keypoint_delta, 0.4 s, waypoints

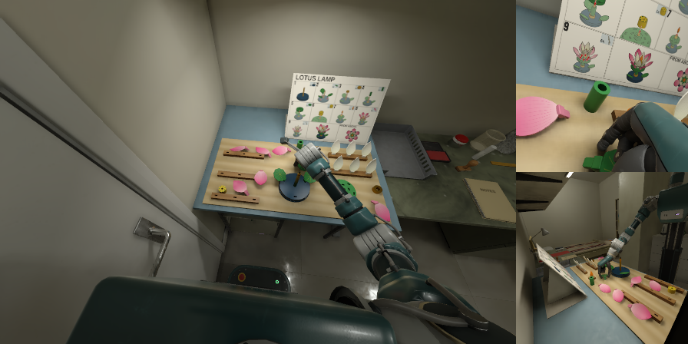R 185 653 471, -16 98 12, 58 0 81, 17, tips 15 24 125, 15 70 126, 6 43 72, -10 42 65, -22 40 58. Base. Head 7 58. Camera 685, 0 85 53, 100 0 0

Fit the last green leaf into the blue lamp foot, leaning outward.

R519479490477493516477493516t500500500i500500500m500500502r500498502l500499501 B500500500
